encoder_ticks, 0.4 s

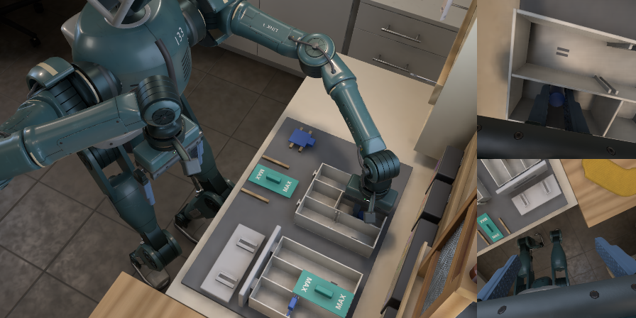R joints 134 47 -101 105 -56 102 -120, 376 -198 344, 0 0 -100, 0 -100 0, 110. L joints 91 11 -115 40 -71 74 -49, 627 160 39, 1 0 -100, -97 -25 -1, 21. Torso joints 367. Base. Camera 810 -496 1108, -40 44 -81, 73 68 0
3569,2578,895,3247,1415,3210,678,110,3080,2177,742,2509,1246,2895,1487,21,367,0,0,2048

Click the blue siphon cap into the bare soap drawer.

3567,2576,896,3241,1417,3211,675,110,3076,2177,741,2510,1245,2893,1487,0,366,0,0,2048
